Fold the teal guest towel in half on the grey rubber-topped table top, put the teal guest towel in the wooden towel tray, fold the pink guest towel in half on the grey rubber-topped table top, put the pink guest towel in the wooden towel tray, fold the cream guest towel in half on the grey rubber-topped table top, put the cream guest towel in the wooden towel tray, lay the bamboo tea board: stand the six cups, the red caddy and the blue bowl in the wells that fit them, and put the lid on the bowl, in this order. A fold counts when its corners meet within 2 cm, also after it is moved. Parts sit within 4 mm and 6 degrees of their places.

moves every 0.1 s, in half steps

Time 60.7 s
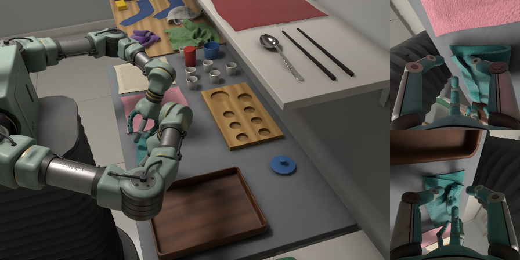C540 R453710455458590510412456520050t500467646i529517647m471517647e462653381 L436713498455587479578550537050t500533647i528484647m471483647e414654562

R486522505501486504500 L494498500500510500500
R484522503500494506500 L493498498
R483518502501498507500 L493500498
R484510500 L492500497
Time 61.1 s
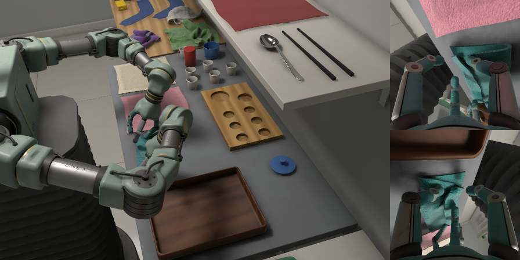C540 R451713456454589508413454516050t500467646i529517647m471517647e462655383 L435714498454587480579550535050t500533647i528484647m471483647e414654561

R486504502502500506500 L490500495
R489500502502500506500 L490498495
R489498502501500507500 L489498496
R490498501 L489498496
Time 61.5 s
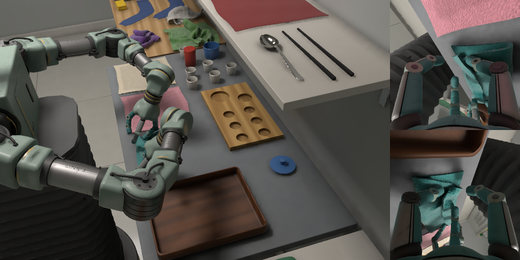C540 R449714456451587509414451515050t500467646i529517647m471517647e461657383 L434714498454587480579550535050t500533647i528484647m471483647e414654561

R487496501 L489498496
R487496501 L488498495
R487494501 L488496495
R487490501500500497500t500500501 L488494495
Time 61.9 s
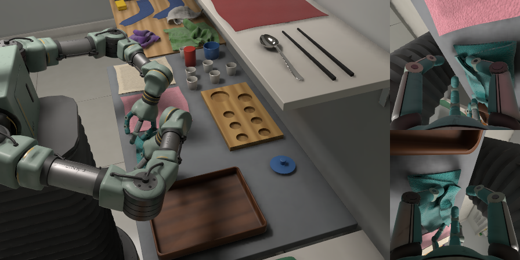C540 R448714456451587509415450515051t500467646i529517647m471517647e461657383 L433714497454587480579550535050t500533647i528484647m471483647e413655562

R487488501500500494500 L488492495502500496500
R486484502499500493500 L488490495502500493500
R483484502499500490500 L486490493505500490500
R481484503498500489500 L486490493504500489500
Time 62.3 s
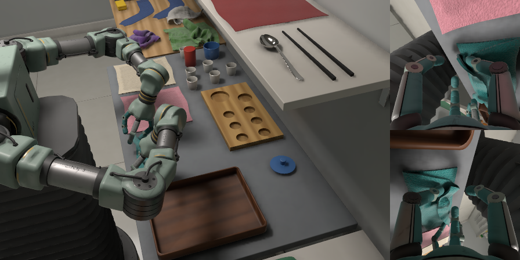C540 R446712457454588508413453516051t500467647i529517647m471517647e461656383 L431713497457589481581547536050t500533647i528484647m471483647e413654563

R479484503499500487500 L485490492505500488500
R479486503498500486500 L485490492505500488500
R479488503498500486500 L483492493506500489500
R479490503497500487500 L485494495506500489500
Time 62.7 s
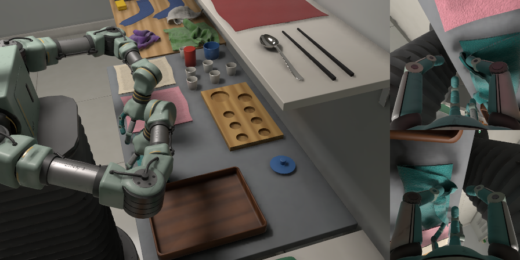C540 R443710457461592507410460516051t500467647i529517647m471517647e462655383 L429712496463592484584540537050t500533647i528484647m471483647e412654563

R480492502498500489500 L488496495506500489500
L490496495
hold
hold
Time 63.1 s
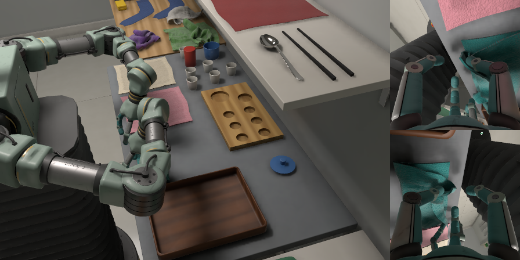C540 R441710458464593506408464517051t500467647i529517647m471517647e462654384 L428712495467593486585536538050t500533647i528484647m471483647e412653564

R497498500
hold
hold
R494500500499500496500t500510500i492495500m507496500 L499498501502500496500t500491500i492504500m508504500
